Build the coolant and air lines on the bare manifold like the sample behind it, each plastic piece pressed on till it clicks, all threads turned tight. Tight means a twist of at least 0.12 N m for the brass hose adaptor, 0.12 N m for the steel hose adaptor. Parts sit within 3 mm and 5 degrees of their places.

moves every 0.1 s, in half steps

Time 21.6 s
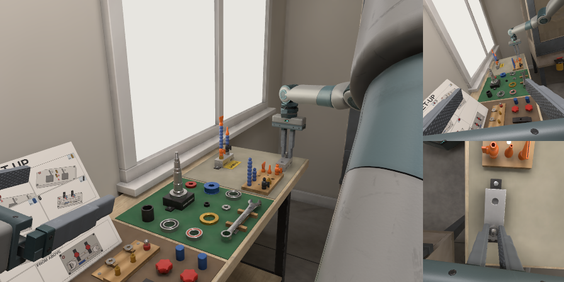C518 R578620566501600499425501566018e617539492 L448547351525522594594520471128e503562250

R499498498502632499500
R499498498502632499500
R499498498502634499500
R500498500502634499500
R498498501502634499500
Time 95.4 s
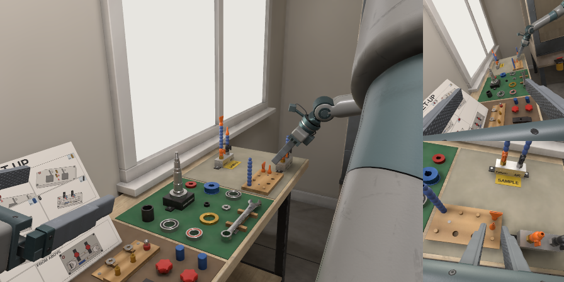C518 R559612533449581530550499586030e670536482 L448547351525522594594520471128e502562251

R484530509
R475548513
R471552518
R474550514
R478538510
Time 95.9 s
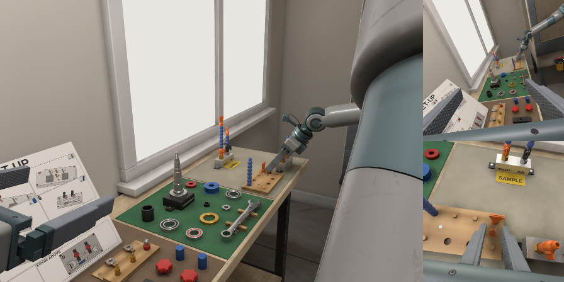C518 R554622537449580530550500587030e663543481 L448548351525522594594519471128e502562251

R489522505500500500500
hold
hold
hold
R500500500500500500470
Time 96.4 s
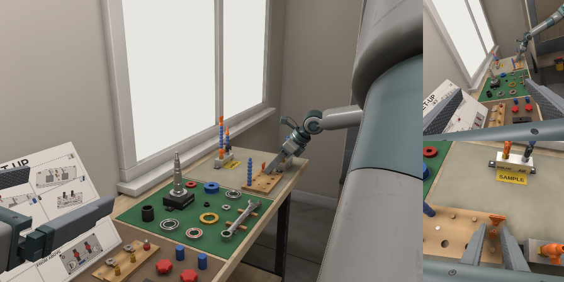C518 R553624537449580530550500587030e661545481 L448547351525522594594520471128e502562251

hold
hold
hold
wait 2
R502478499
R505454502
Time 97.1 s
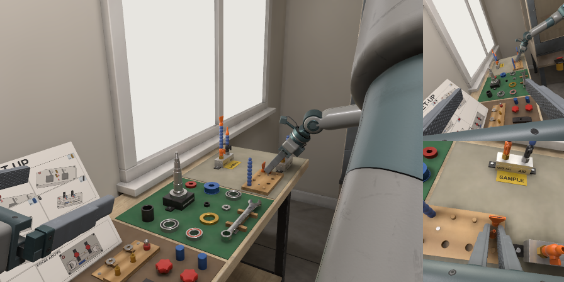C518 R553622537449580530550500587015e661545481 L448548351525522594594519471128e502562251

R517426519
R532410536
R547404555
R556406569
R562412579
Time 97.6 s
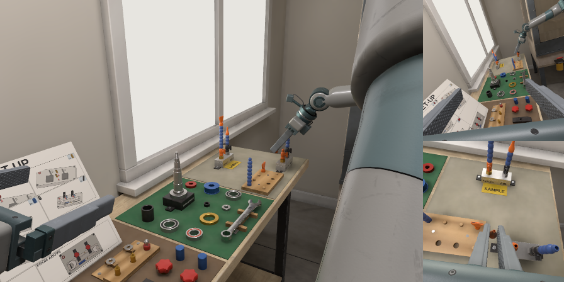C518 R561603548449581530550500587015e667533486 L448547351525522594594520471128e502562251

R569420583
R569432583
R563448577
R552470562
R539488546
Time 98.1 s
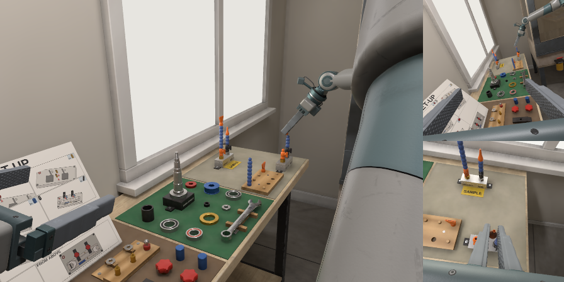C518 R574592564448581529550500587015e672522489 L448547351525522594594520471128e502562251

R523496527
hold
R503498501
hold
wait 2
R501510497
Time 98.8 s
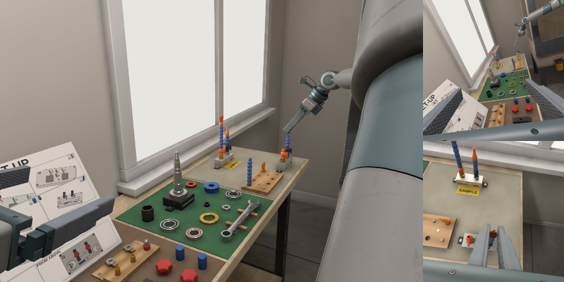C518 R576592567449580530550500587015e671522489 L448547351525522594594520471128e502562251

R503520497
R502528495
R503526497499500498500
R503526497
R505534496498500496500
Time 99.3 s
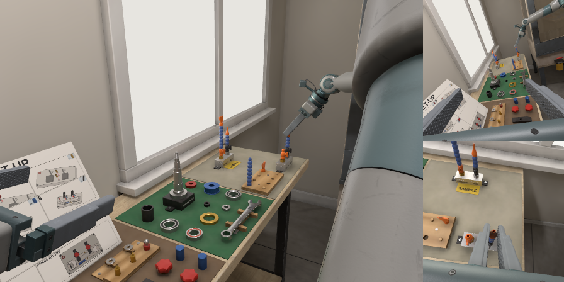C518 R576595567448580530550500587015e670524489 L449547351525522594594520471128e502562251

R505542496498500495500
R505546496
R505546496495500494500
hold
hold
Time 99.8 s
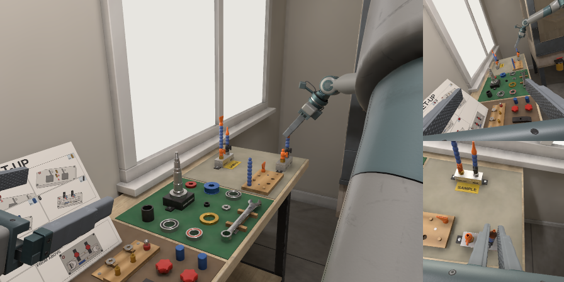C518 R576597567449580531550499586015e669525489 L448548350525521594594520471128e502562251

hold
R503528497497498497500
R503516497
R501506497497500499500
R501500497500500500500
R501498497
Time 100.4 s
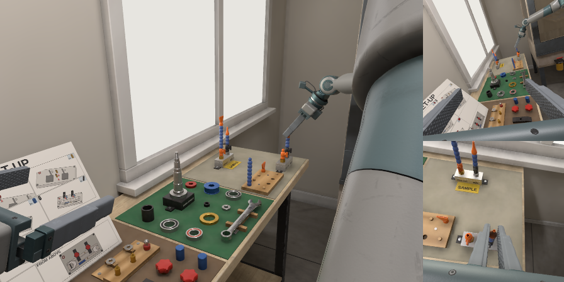C518 R576597567449580530550500586015e670524489 L448548351525522594594519471128e502562251

R501498497500500500515
hold
hold
hold
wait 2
R512482492
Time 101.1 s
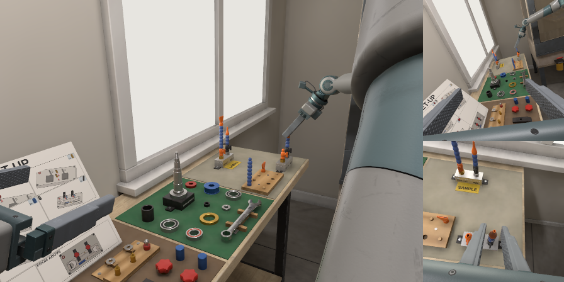C518 R576597567449581530550500586030e670524489 L448547351525522594594520471128e502562251

R520464482
R526444462
R524438436
R510442412
R491452394
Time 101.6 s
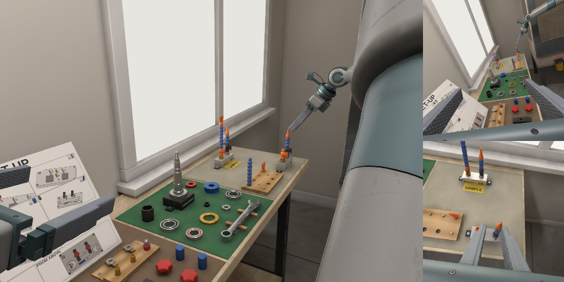C518 R580587557449580531551499586030e681513487 L449547351525522594594520471128e502562251

R473470383
R459484380
R445504384497498499500
R434522394
R426538404
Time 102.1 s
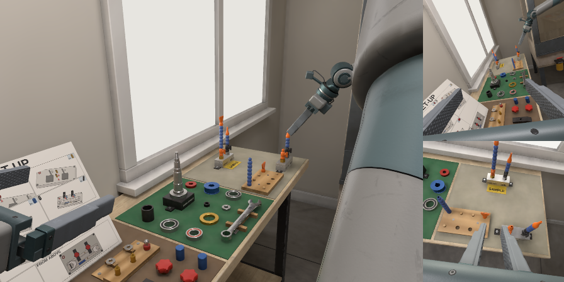C518 R571584533449581530550499587030e684512485 L448547351525522594594520471128e502562251

R420548416
R415556424e435598497
R413562430499500498500
R412568437
R415570444
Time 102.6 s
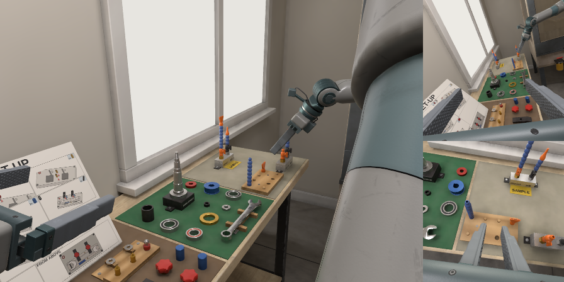C518 R553597516450582529550500587030e670534484 L448547351525522594594519471128e502562251

R421566452
R431560459
R445546470
R461534476
R479518488
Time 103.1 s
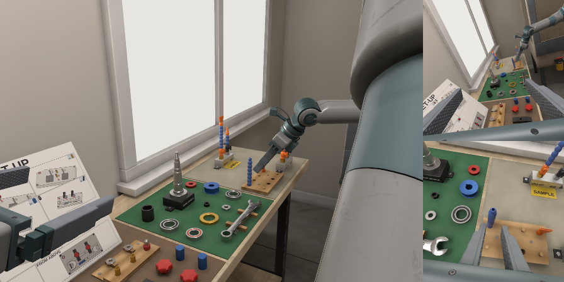C518 R538610508450582529550500587030e656549480 L448548351525522594594519471128e502562251

hold
hold
hold
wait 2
R495514504
R486530508
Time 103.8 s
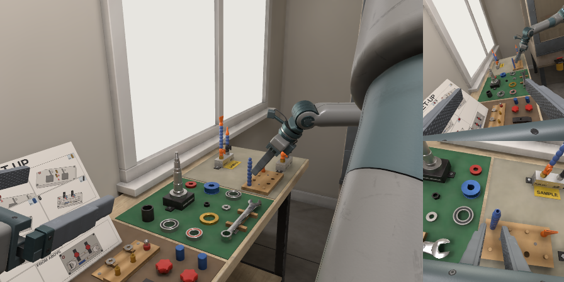C518 R537611507450582529550500587030e655550479 L448548351525522594594519471128e502562251

R478548514
R474554516
R476550515
R481538511
R490520507500502500500
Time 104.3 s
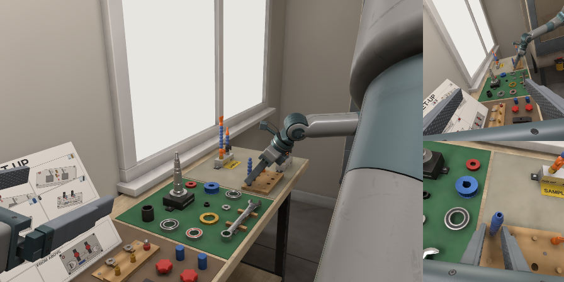C518 R531622511450582529550500587030e648555477 L448548351525522594594519471128e502562251

hold
hold
hold
R502498499500500500470
hold
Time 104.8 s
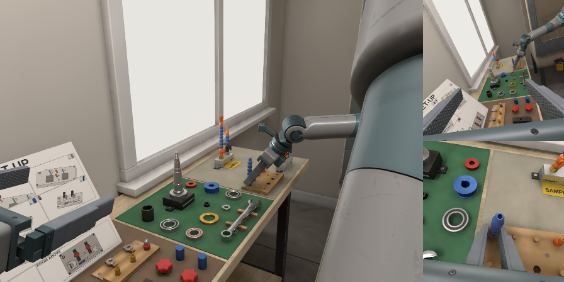C518 R531623511451582529551500586015e647556476 L448548351525522594594519471128e502562251

hold
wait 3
R503480501
R506460504
R518440516
R532432532
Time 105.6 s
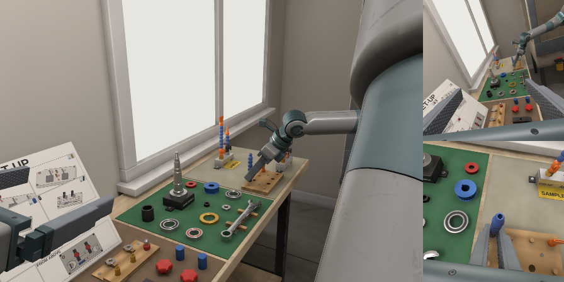C518 R531618512451582529551500586015e648554478 L448548351525522594594519471128e502562251

R550430552
R564436568
R574446581
R580456584
R582466588
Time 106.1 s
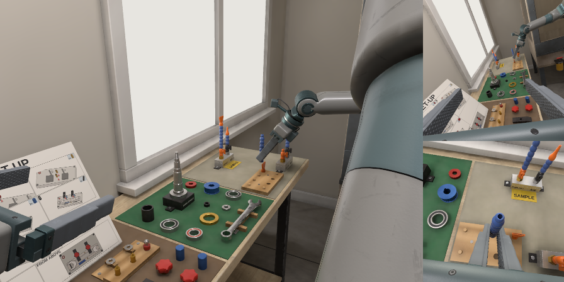C518 R545605526451582529551500586015e660540485 L448548351525522594594519471128e502562251

R582472588
R583482590
R584488587
R577494582
R567498570e519468507
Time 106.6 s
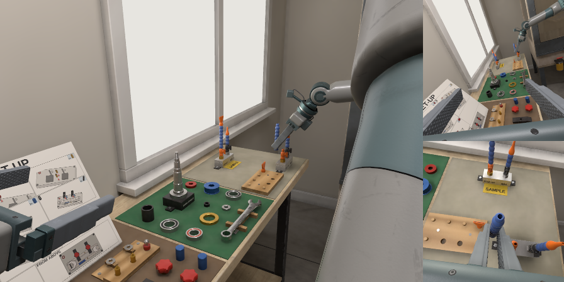C518 R562601546450582529550500586015e669529487 L448548351525522594594519471128e502562251

R551500554e510476507
R538500540
R523500521
hold
hold
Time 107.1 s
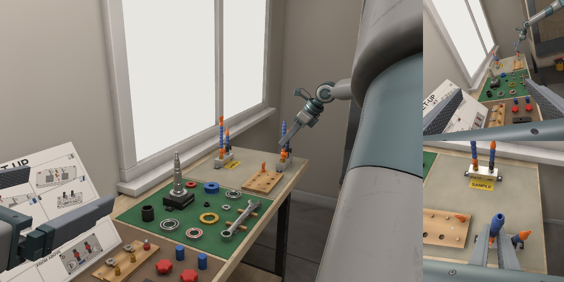C518 R569602555450582529550500586015e671525488 L448547351525522594594520471128e502562251

hold
hold
R501508497
R501518497
R501526497
R501526497
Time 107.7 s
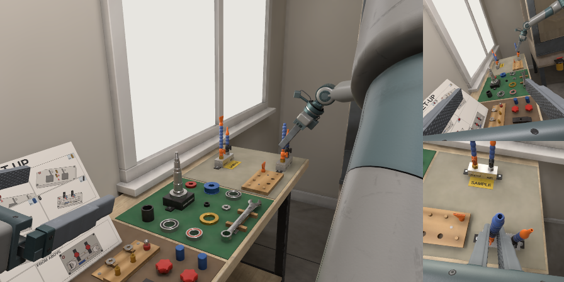C518 R570604555451582529551500586015e670527488 L448548351525522594594520471128e502562251

R500524496
R503524497501500497500
R505528496498500496500
R505536496498500495500
R505544496495500494500
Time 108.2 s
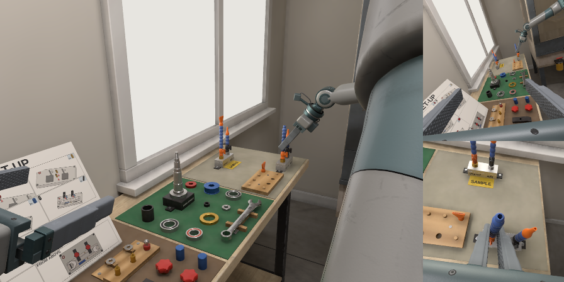C518 R569606554450581530551499586015e669528487 L448547350525522594594520471128e502562251

R506552495
hold
hold
R505552498
hold
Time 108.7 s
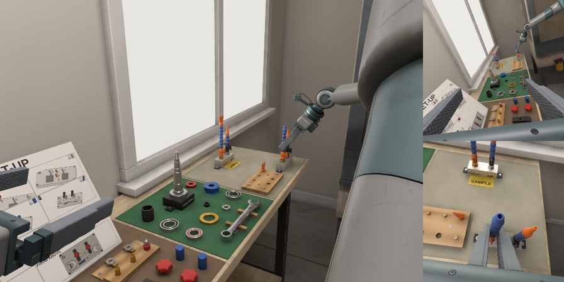C518 R570606554450581530551499586015e669529487 L449548350525521594594520471128e502562251

hold
R504536498496500495500
R504522498498500496500
R502510499499500498500
R500500500500500500500
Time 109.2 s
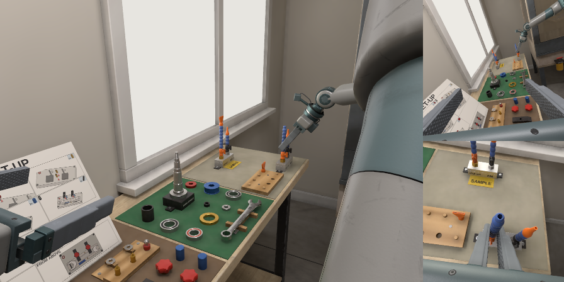C518 R570606554450582530551499586015e670528487 L448548351525522594594519471128e502562251

R500498500
R500498500501500502515
hold
hold
R501496497500500500500
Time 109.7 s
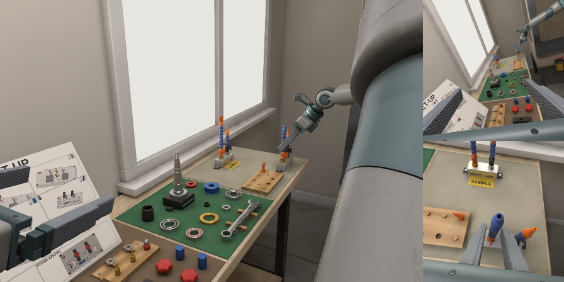C518 R569606554450581530551500586030e670528487 L448547351525522594594519471128e502562251

hold
hold
hold
hold
R512484492
R525468487500504500500
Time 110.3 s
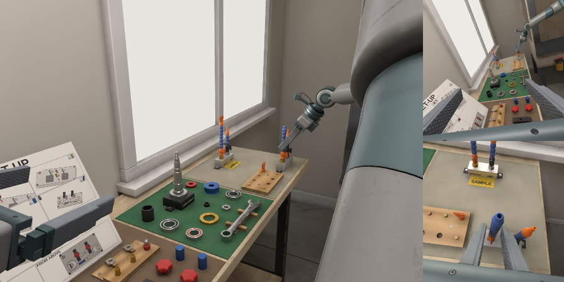C518 R570605554450582530551500586030e671527487 L448547351525522594594519471128e502562251

R537460481503512501500
R544466476503522501500
R540476471503530501500
R531484471503538501500
R513492470505542502500
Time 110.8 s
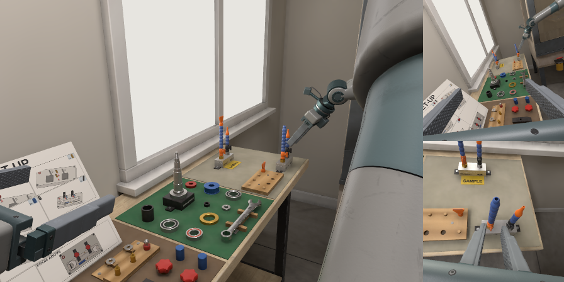C518 R578599549457581541567498574030e680521485 L449547351525522594594520471128e502562251

R494498468505544502500
R478502466505546502500
R469506466505546502500
R461510467505546502500
R455512470505546502500
